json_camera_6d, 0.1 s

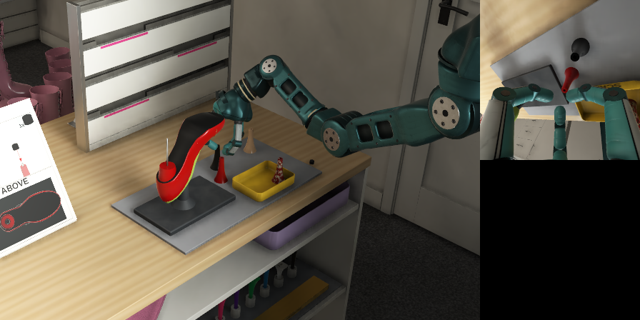R -47 -20 1898, -27 93 26, 96 27 2, 24, tips 0 -21 137, 17 10 136, -17 10 136. Base. Camera 1955, 5 -86 -52
{"arm": {"position": [-0.047, -0.020, 1.898], "rotation": [0.055, -0.252, 0.966, 0.962, 0.274, 0.017], "gripper": 0.024, "thumb": [0.000, -0.021, 0.137], "index": [0.017, 0.010, 0.136], "middle": [-0.017, 0.010, 0.136]}, "base": [0.000, 0.000, 0.000]}

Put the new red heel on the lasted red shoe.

{"arm": {"position": [-0.046, -0.017, 1.900], "rotation": [0.062, -0.279, 0.958, 0.967, 0.256, 0.011], "gripper": 0.024, "thumb": [0.000, -0.021, 0.137], "index": [0.017, 0.010, 0.136], "middle": [-0.017, 0.010, 0.137]}, "base": [0.000, 0.000, 0.000]}
